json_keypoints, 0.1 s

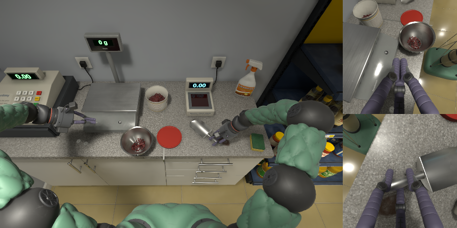R 506 -237 895, -3 48 -88, 49 77 41, 29. L 504 359 1099, 26 -72 -64, -81 -53 26, 2. Camera 49 0 1782, 59 0 -81, -1 -100 0
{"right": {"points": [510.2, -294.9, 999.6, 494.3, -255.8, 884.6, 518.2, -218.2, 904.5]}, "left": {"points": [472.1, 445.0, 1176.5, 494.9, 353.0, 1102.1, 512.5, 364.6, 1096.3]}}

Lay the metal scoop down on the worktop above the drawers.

{"right": {"points": [510.3, -295.6, 1000.1, 488.9, -265.0, 880.7, 523.6, -210.3, 909.5]}, "left": {"points": [472.3, 445.1, 1176.3, 495.8, 353.6, 1101.7, 512.0, 364.2, 1096.5]}}
